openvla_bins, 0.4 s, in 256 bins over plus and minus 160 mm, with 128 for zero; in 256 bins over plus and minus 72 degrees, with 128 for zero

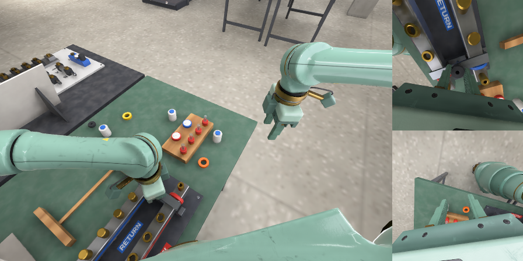R 217 -7 521, -1 60 80, -3 80 -60, 48. L -116 176 527, 0 61 79, -40 -73 56, 30. Base. Camera 630, 0 -61 -79

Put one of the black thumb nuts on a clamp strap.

128 128 128 128 128 128 111 129 128 128 128 178 192 1 128 128 128
